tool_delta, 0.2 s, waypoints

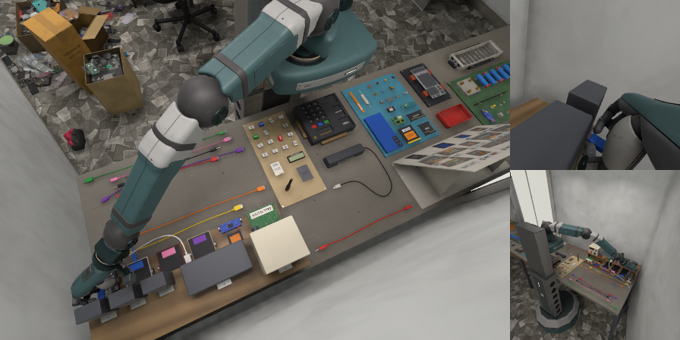R -380 778 -56, 2 89 -45, -91 -17 -38, 10, tips 18 28 108, 18 62 108, 6 46 62. Base. Camera 1690, 3 93 38, 100 -3 0

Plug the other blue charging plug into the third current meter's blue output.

R494502493500499501501t500499499i500503500m500499504 B500500500
